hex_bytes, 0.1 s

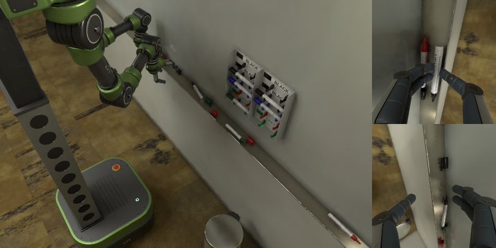R -107 1091 1303, 51 79 35, 65 -62 45, 72, tips 0 -46 146, 12 44 147, -12 44 147. L -210 1120 1530, 37 89 26, -73 45 -51, 10, tips 0 19 145, 12 -9 147, -12 -9 147. Base. Camera 1153, -1 75 66, 100 2 0

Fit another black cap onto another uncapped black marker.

8008008008008008006BF800800800800800800800800800800800800800800800FFF8008008008008008008007F47FE800800800
